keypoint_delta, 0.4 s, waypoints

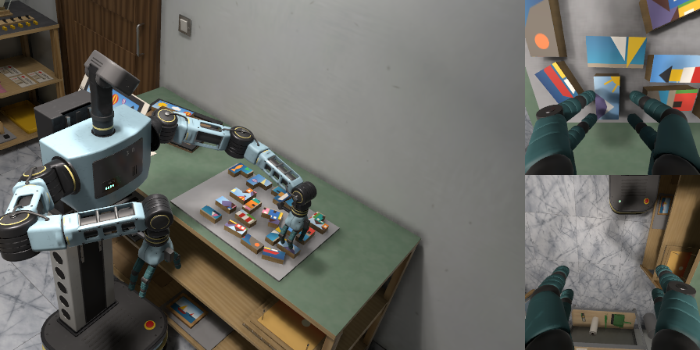R -134 1010 866, 0 100 0, 57 0 82, 112, tips 19 -66 131, 19 66 131, -19 66 131, -19 -66 131. L 293 1239 1292, 0 100 0, 64 0 76, 44, tips 18 30 131, 19 -30 131, -19 -30 131, -19 30 131. Base. Camera 1301, 9 59 80, 99 -15 0

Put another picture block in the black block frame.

R500500500 L498512490t500500500i500500500m500500500r500501500 B500500500
